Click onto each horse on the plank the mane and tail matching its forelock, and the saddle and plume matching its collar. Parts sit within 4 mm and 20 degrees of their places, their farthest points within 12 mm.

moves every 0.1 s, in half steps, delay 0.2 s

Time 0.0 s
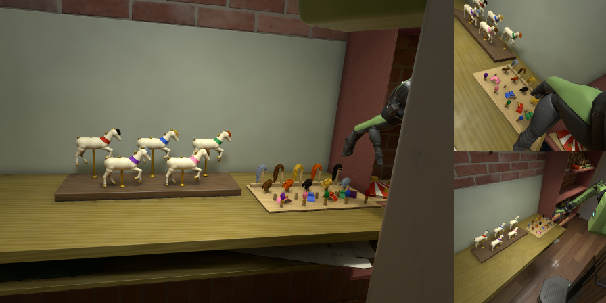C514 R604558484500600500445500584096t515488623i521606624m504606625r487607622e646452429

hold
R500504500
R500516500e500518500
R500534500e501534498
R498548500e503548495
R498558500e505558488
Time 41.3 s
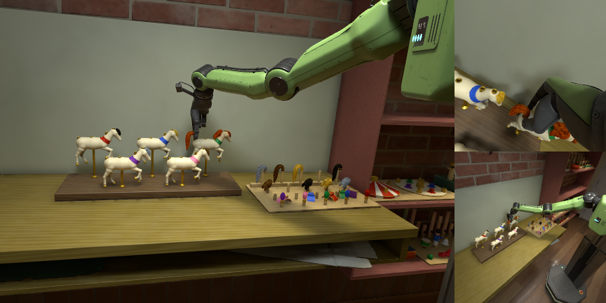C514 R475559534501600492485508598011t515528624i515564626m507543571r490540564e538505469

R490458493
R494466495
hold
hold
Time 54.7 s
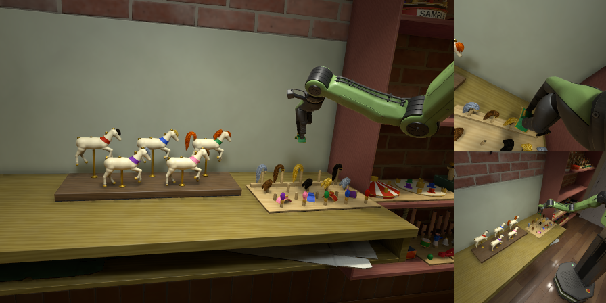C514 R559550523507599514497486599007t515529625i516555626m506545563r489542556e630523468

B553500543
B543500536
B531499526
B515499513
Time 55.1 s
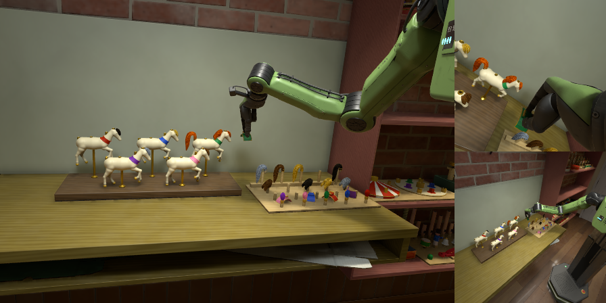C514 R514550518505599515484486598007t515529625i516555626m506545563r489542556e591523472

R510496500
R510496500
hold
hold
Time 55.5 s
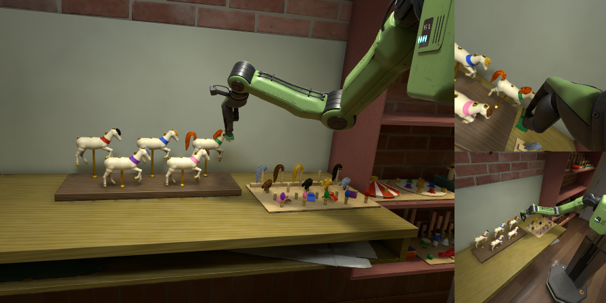C514 R504550516505599515481486597007t515529625i516555626m506545563r489542556e579523473

hold
hold
hold
hold
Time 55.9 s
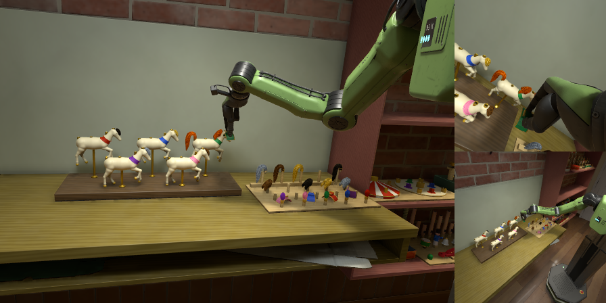C514 R503550515505599515481486597007t515529625i516555626m506545563r489542556e579523473

hold
hold
R485490514 B500500500
R471480531497502500500
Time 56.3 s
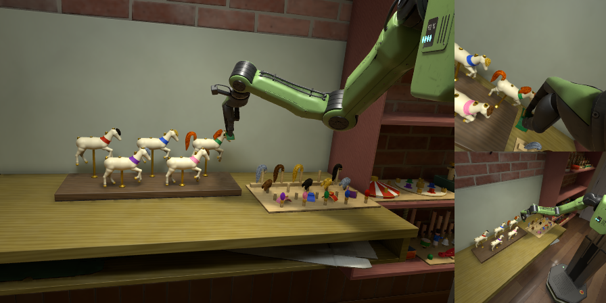C514 R504550515504599515480486597007t515529625i516555626m506545563r489542556e578523473

R453472550493504503500
R441470561492502504500
R437478566491500506500
R444492563489500505500
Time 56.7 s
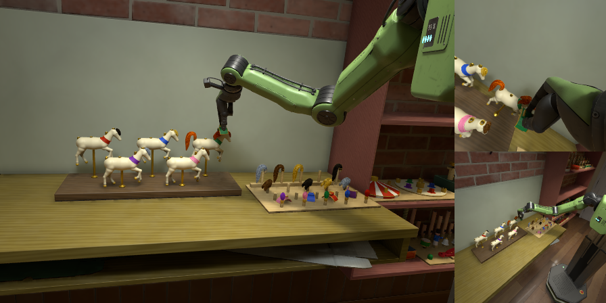C514 R496546523504599512482489598007t515529625i516555626m506545563r489542556e571521473

R456518552491500506500
R465538539493498507500
R481546523497498505500
R493542510499498504500
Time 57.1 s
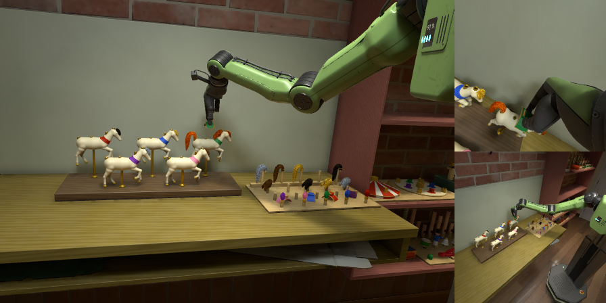C514 R485547534500600505482496598007t515529625i516555626m506545563r489542556e555512472

R501532503501498503500
R502524501
R500518500
R501516498
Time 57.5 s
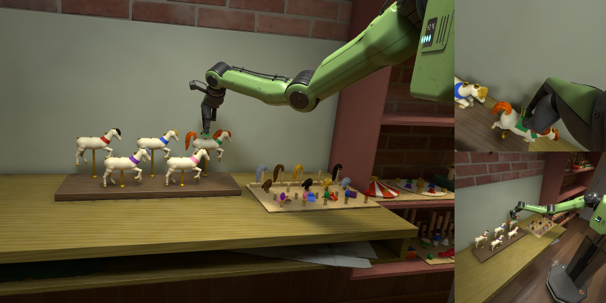C514 R483554537498600503481496598007t515529625i516555626m506545563r489542556e553512471

R500514500500498500500
R500514500
R498512499
R498512499
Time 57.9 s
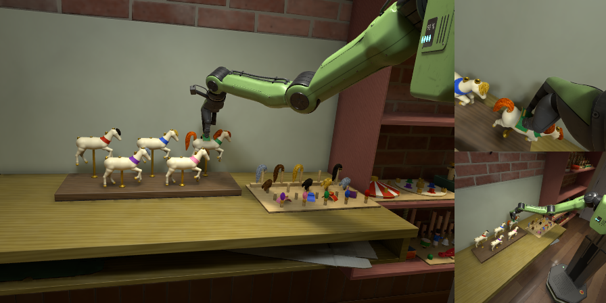C514 R484558537498600503480497598007t514529625i516555626m506545563r489542556e553512471

hold
hold
hold
R499516502500500500500t503518495i503483493r500501500
R499528504499500502500i503482493
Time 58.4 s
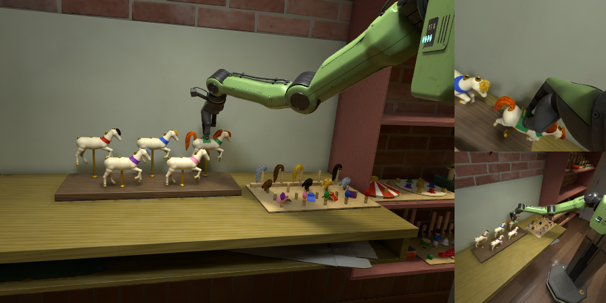C514 R484559537497600503480497598007t514529625i516555626m506545563r489542556e553513470

R500540507499498502500t502516496i502486495
R502548508t502510498i502491497m500500501r500499501
R502550508i501493498m500499503r501499502
Rm500499504r501499503
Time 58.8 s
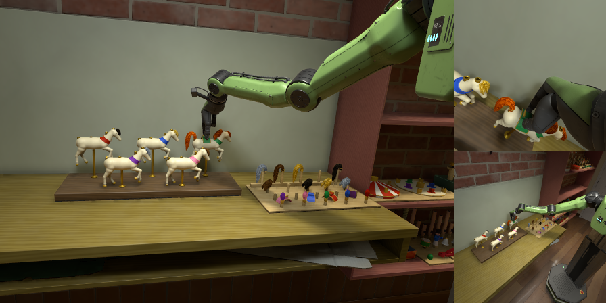C514 R483559537496600503479496598007t513528625i516554626m506545563r489543556e551512470

hold
R508550506m500500502r500499502
hold
R511544505
